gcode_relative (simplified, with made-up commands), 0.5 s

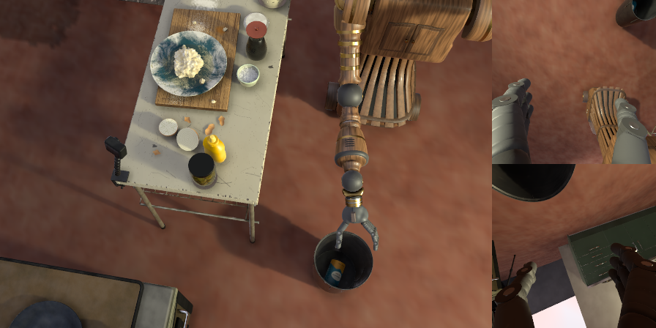R 855 -81 523, 82 24 -52, -9 95 30, 116, tips 0 -70 145, 23 64 147, 0 64 147, -23 64 147. L 435 371 846, 0 0 -100, 0 -100 0, 126, tips 0 76 145, 23 -74 147, 0 -74 147, -23 -74 147. Camera 1324 -371 2317, -37 -8 -93, -16 99 -2

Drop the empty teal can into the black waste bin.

T1 G91 G1 X-0.3 Y1.4 Z14.0 A0.8 B-2.4 C-0.4 S114.7
T1 M100 (thumb) 0.0 2.6 -0.1
T1 M100 (index) 0.0 1.0 -0.3
T2 G91 G1 X-0.7 Y0.5 Z0.0 A0.0 B0.0 C0.1 S126.1
